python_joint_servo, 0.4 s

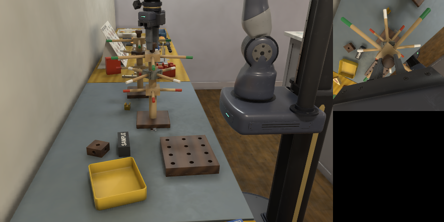R joints 10 16 92 0 72 -157, 434 -69 1107, 0 0 -100, -55 -84 0, 29. Torso joints 550. Base. Camera 462 1009 1323, -7 -91 -40, -100 7 1
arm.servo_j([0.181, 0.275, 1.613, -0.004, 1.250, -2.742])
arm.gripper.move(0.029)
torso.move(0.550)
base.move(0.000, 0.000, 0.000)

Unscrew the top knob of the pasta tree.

arm.servo_j([0.181, 0.275, 1.614, -0.001, 1.249, -1.887])
arm.gripper.move(0.044)
